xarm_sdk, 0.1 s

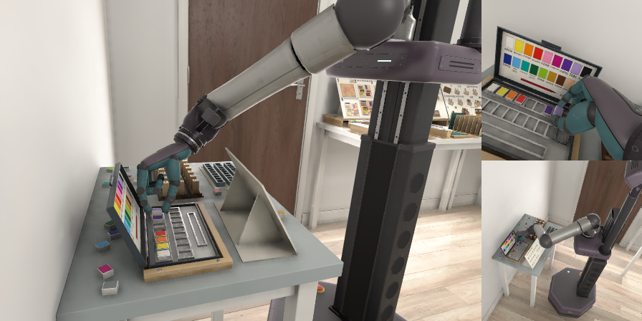R 612 -45 36, 16 34 -93, 97 -24 8, 7, tips 15 31 125, 15 63 125, 6 43 72, -10 40 64, -21 39 58. Base. Camera 774 505 300, -52 -81 -28, -85 53 5
arm.set_servo_cartesian([611.7, -44.5, 36.0, 175.0, -21.5, 77.9])
arm.set_gripper_position(60)
arm.move_thumb(15.1, 31.4, 124.5)
arm.move_index(15.2, 63.1, 125.4)
arm.move_middle(6.0, 43.2, 72.0)
arm.move_ring(-9.6, 40.3, 63.7)
arm.move_little(-21.4, 39.0, 57.6)
base.move(0.0, 0.0, 0.0)

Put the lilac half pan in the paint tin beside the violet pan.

arm.set_servo_cartesian([611.8, -45.1, 34.8, 175.0, -21.4, 77.6])
arm.set_gripper_position(42)
arm.move_thumb(15.1, 32.4, 123.5)
arm.move_index(15.3, 61.4, 124.5)
arm.move_middle(5.9, 43.1, 71.8)
arm.move_ring(-9.6, 40.4, 64.1)
arm.move_little(-21.2, 38.9, 57.6)
base.move(0.0, 0.1, 0.0)
